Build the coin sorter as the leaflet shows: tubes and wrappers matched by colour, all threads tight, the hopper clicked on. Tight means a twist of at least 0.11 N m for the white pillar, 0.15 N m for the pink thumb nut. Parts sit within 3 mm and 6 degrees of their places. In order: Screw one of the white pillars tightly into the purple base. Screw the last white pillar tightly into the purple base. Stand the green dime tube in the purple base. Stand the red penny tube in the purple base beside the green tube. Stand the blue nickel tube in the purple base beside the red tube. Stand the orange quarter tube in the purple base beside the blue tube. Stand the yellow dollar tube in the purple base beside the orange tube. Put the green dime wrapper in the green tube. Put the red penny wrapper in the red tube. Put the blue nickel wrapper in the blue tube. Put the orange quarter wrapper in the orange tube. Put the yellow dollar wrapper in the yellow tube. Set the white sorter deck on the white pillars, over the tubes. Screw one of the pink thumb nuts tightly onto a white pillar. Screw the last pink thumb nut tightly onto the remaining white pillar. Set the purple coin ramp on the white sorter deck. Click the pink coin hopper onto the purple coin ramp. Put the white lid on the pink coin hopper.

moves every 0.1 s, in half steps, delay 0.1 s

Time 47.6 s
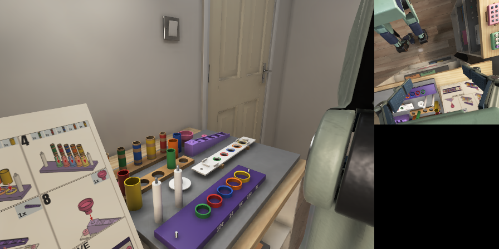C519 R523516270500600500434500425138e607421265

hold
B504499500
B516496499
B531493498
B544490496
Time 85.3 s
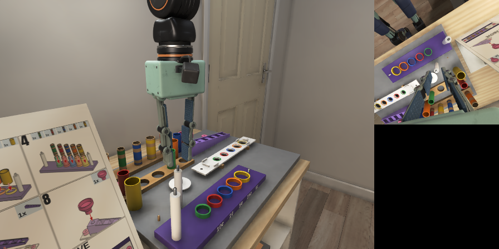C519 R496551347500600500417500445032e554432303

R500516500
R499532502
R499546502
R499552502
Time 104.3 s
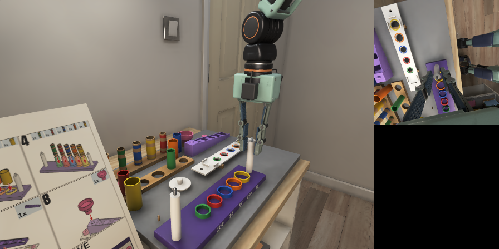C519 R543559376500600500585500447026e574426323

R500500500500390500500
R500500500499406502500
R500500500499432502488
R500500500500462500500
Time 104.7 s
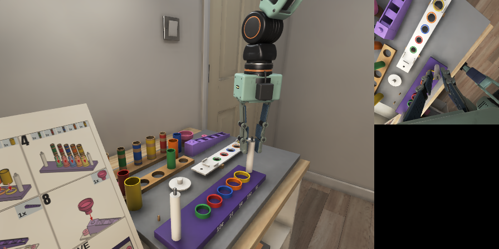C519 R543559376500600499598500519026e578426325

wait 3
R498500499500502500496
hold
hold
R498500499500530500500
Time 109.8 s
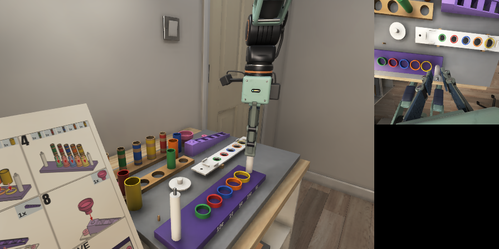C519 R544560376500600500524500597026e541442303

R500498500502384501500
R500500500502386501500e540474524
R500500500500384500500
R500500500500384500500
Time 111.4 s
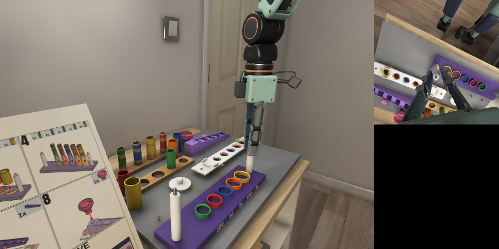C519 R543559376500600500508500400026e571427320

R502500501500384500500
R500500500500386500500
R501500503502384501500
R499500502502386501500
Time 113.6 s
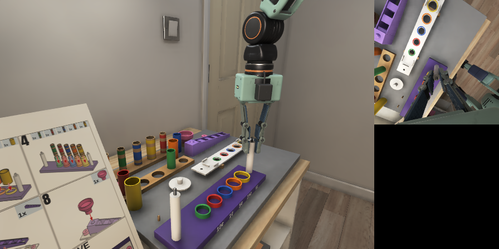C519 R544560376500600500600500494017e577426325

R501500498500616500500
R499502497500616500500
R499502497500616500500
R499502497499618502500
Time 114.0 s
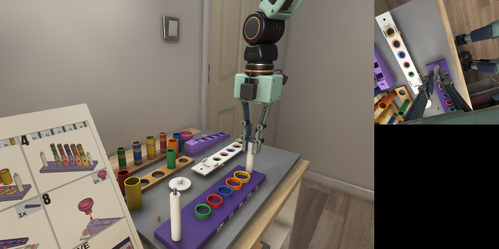C519 R544560376500600500569500428017e574426322

R500502496497618501500e477504484
R500502496498618499500
R499502495498618499500
R499502495497616501500
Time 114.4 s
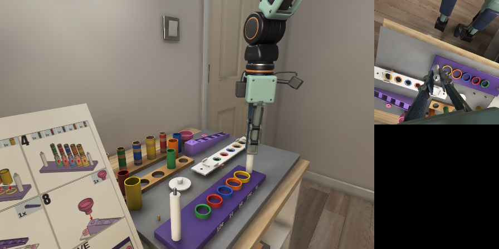C519 R544560376500600501478501402017e569427319

R499502495497616501500
R498502496497616501500e468510483
R496504495497616501500
R496504495497616501500
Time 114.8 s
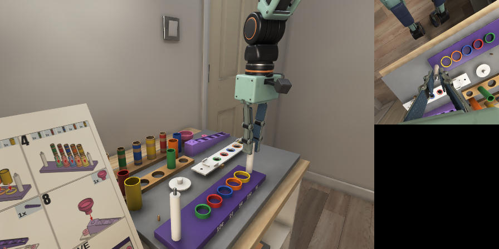C519 R544559376500600501411500454017e564428315

R496504495497616501500
R496504495497618501500e459520478
R496504495497616501500
R496504495497614501500
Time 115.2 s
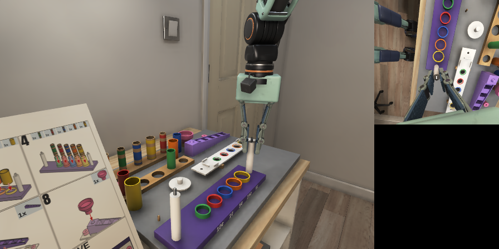C519 R544559376500600501408500539017e557431311

R496504495498618499500
R495506497497616498500e449534477
R495506497496618500500
R497506498497616501500
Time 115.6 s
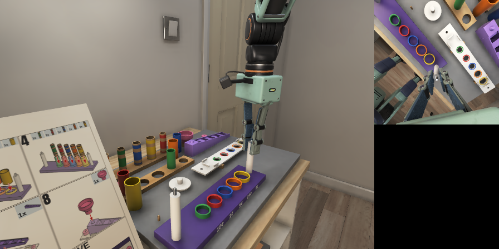C519 R544559376500600501470500595017e548437306

R498506496498616499500e447542476
R498506496498616499500
R498506496497614498500
R498506496497616498500
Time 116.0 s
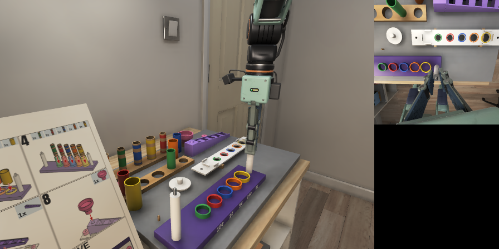C519 R544559377499600501553500585017e538445301

R498506496497614498500e455552482
R499506497498596499500
R499506495498574499500
R498506496498542499500
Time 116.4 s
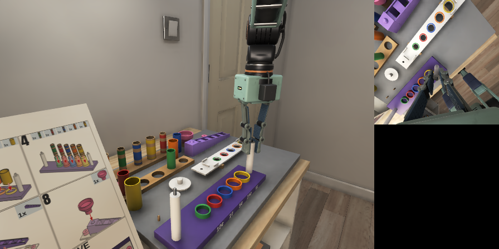C519 R544559377500600500598500521017e529454297

hold
hold
hold
R499506497499500502510
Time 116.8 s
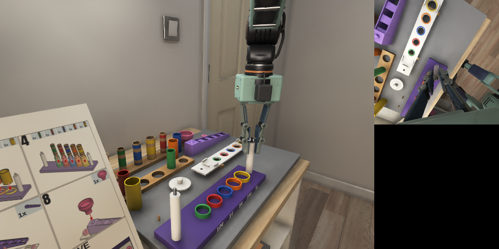C519 R544559377500600501600500503017e528456296

hold
hold
hold
R501492498
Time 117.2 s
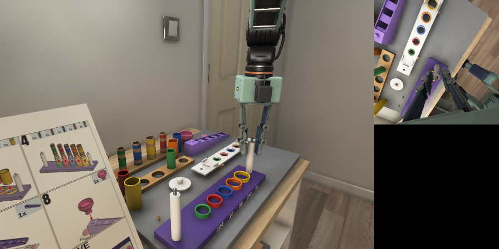C519 R544560376499600500600500503027e528456296

R501474498
R497454501
R496438502
R484438504498488499500
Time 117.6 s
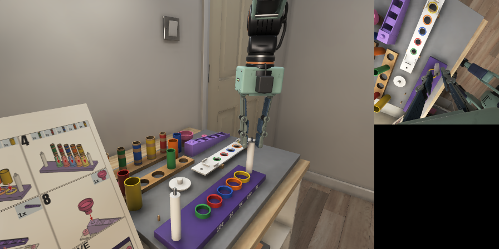C519 R543553376499600500600501503027e530454295

R465450505498466499500
R441468509500440500513e512486500
R422488514502416501500e508490510
R409506516500402500500e506492522
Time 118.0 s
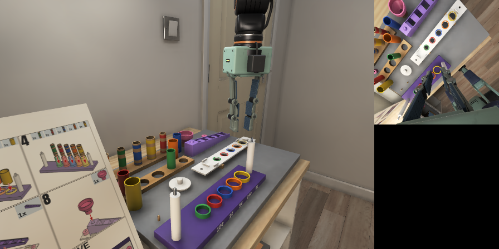C519 R536544377500600500596500526028e533450293

R409518516500400500500e500498531
R409526516501398503500e494506534
R412532515501400503500
R412536515501400503500
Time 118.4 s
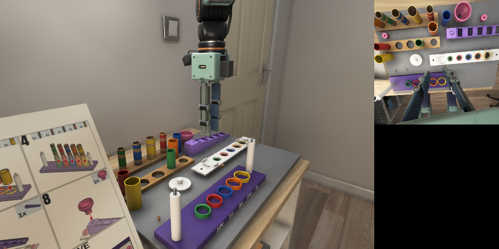C519 R514548381501600500544500590040e533450299

R412540515501400503500
R420538513500404504500
R430536512500410504500e486526536
R449528512501430503500
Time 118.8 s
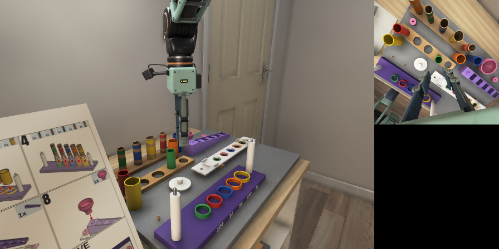C519 R496556384501600499472501596040e530455308

R466518506501454503500
R485508502501476503500
R496504502
hold
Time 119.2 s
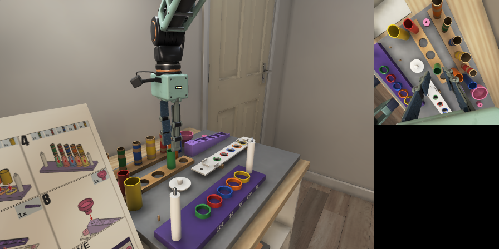C519 R490560385500600500444501583040e528458313

R500500500
hold
hold
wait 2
R500518500503500499500
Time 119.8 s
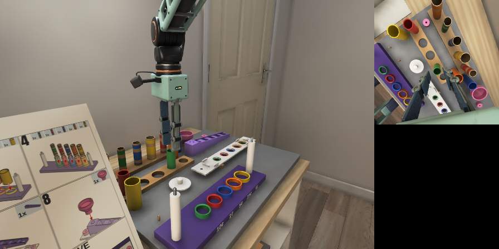C519 R490560385500600500445500583040e528458313

R499536502504500500500
R499540502
R499530502502500501483
R500516500500500500500
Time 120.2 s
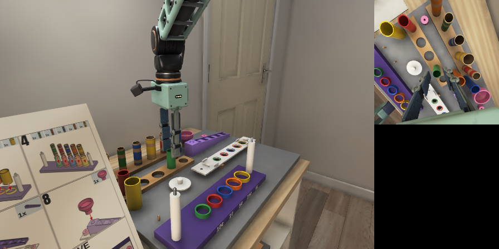C519 R490565386500600502445499583040e526460312

hold
hold
hold
hold
R500484500
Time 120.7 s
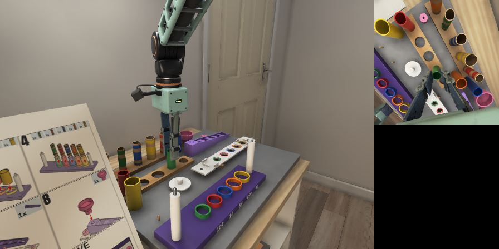C519 R490567386500600502445499583025e526461313

R501468498500498500500
R505464487500486500500
R508468475500468500500
R515476463500440500500
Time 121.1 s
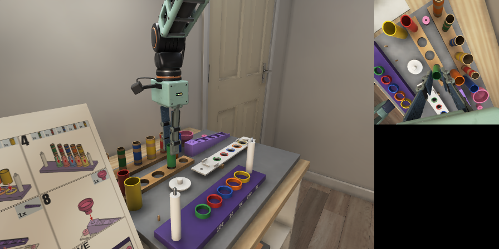C519 R490562385500600502441499581025e528458311

R518482455501414498500e532454477
R521486449501402498500e536454479
R520490447501398498500
R521494449499400497500
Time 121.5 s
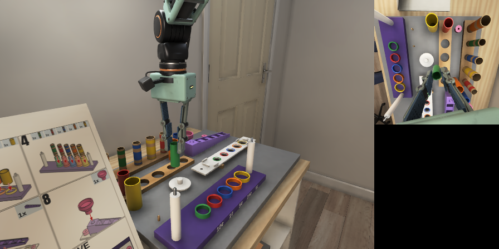C519 R493558377500600502410499545025e535448307

R521494449499400497500
R522496448498398499500
R522496448498398499500
R521498449498400499500
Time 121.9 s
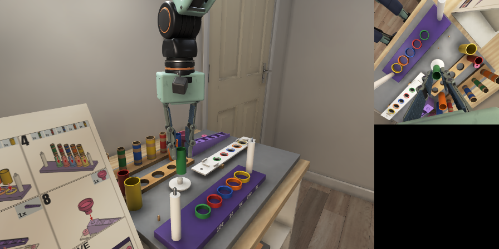C519 R498557364499600502408500462025e545438306

R521498449499400497500e538474495
R520500451501400498500e535478495
R518502450500400500500e535478500
R520502451499400497500
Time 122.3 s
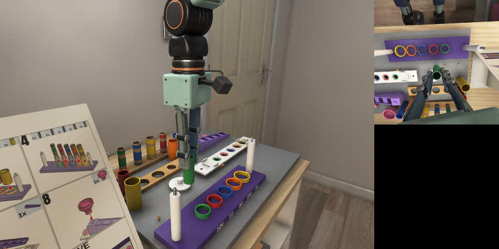C519 R503557353500600501460501409025e554432305

R520502454499398497500
R519504456499400497500
R517506459499404497500
R514508464499414497500
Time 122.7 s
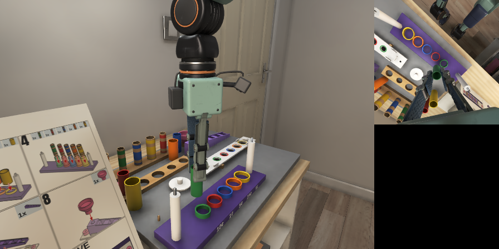C519 R507557343500600501533501406025e561428306

R509510473498430499500
R506512485498460499500
R503514495
R501510498
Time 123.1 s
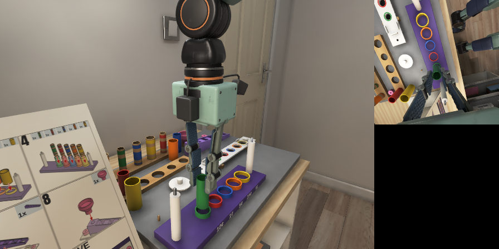C519 R509559337501600501575500433025e564427307

hold
R500500500
R500500500500500500500
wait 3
R498508499
R496514500
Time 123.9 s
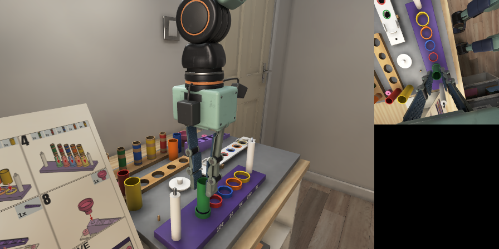C519 R509561337501600501575500434025e563428307

R497518501
R500516500
hold
R501504498500500500497
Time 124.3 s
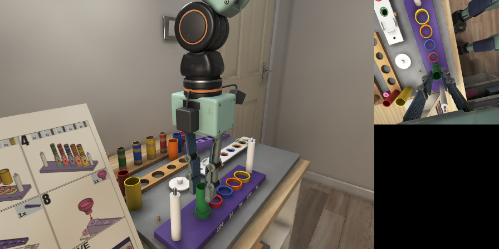C519 R509564337501600501575500434025e560429308

hold
hold
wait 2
R500504500500500500510
hold
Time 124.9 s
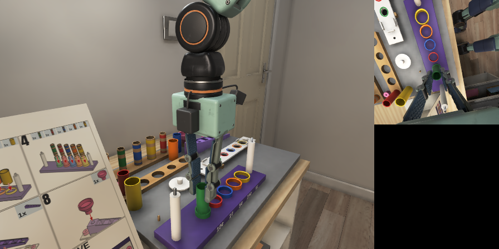C519 R509564337501600501575500434024e561429308

hold
hold
R500490500
R500474500
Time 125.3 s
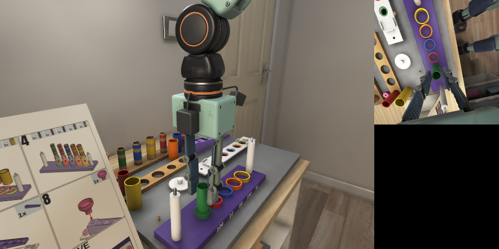C519 R509564337501600501575500434035e560429308

R491454504500496500500
R475438511500490500500
R450436521500478500506
R420440536500464500500e473514510
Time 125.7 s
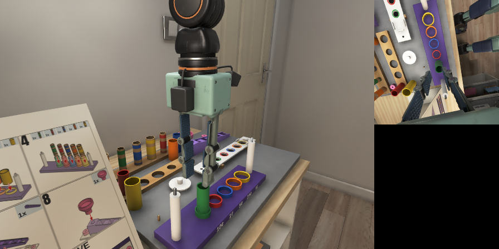C519 R505553338501600501579500438035e565427307

R398454546500452500500e446530521
R384470550499444502500e429544533
R384494550499442502500
R384518550499440502500
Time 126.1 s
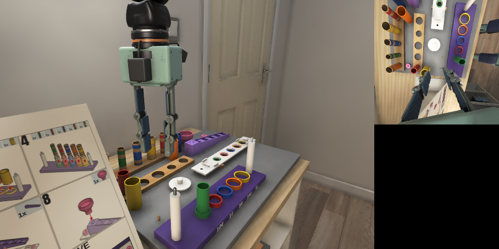C519 R483545348500600501596500470041e555432311

R402542544499448502500
R433562530499462502500
R462560517501476503500
R484546507
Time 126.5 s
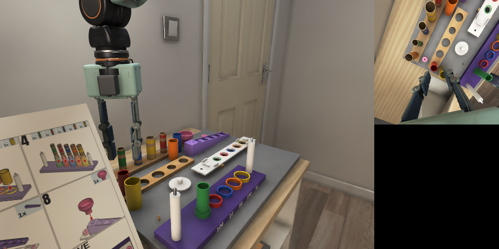C519 R465554356501600500600499505041e539448321

R496524502
hold
R500502500
hold
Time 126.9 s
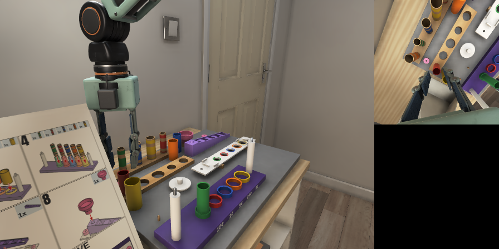C519 R464559357500600500600500506041e536451323

hold
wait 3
R499510497
R499520497
R499532497502500501500
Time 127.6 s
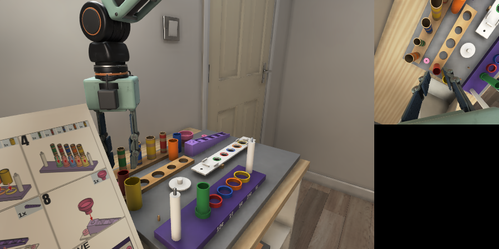C519 R464560356500600500600500506041e536451323

R500536500
R500530500
R500520500500500500483
R500508500
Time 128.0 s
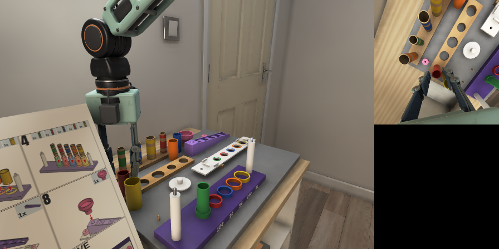C519 R464567356499600501600500506041e534453323

hold
hold
hold
hold
R500484500
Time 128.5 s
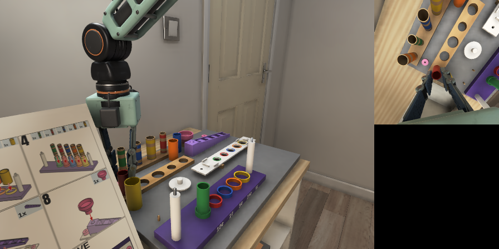C519 R464568356499600501600500506026e534454324

R502462501
R505432499500502500500
R514412497500508500500e530460481
R540412491500520500500e547444472
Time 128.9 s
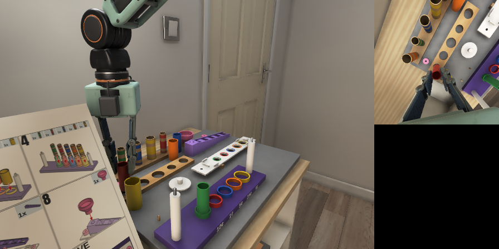C519 R464560356499600501600501506026e537450323

R570426484498532499500e563434468
R595448477498538499500
R610468475498540499500
R619482473500542500500
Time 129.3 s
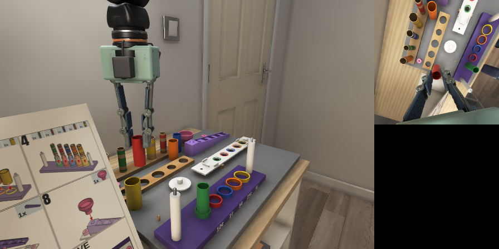C519 R478544353499600501599501485026e550437316

R620494474500542500500
R619510473498546499500
R611526478498546496500
R577550483499540497500
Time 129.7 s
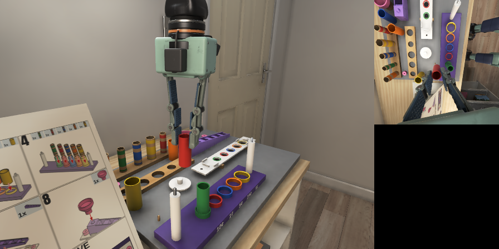C519 R503542347498600501589503454026e570425309

R548570489499532497500
R522572494499520497500
R507556500
R501538498500502500500
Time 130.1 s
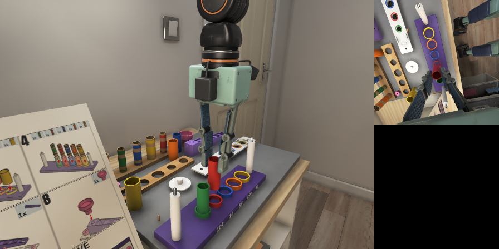C519 R516555344499600501575502434026e571425309

R500524500
R500512500
hold
hold
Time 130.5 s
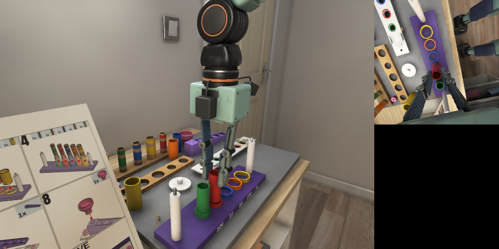C519 R516561344499600501575501433026e567426310

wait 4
R502506501
R502512504
R501518503
R500518500
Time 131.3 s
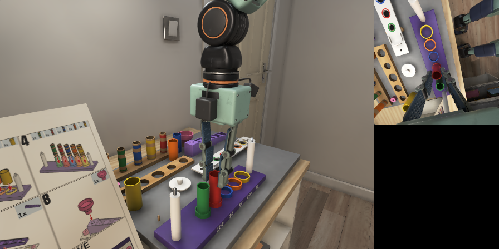C519 R516562345499600501575502434026e566427311

hold
hold
R500506500500500500510
hold
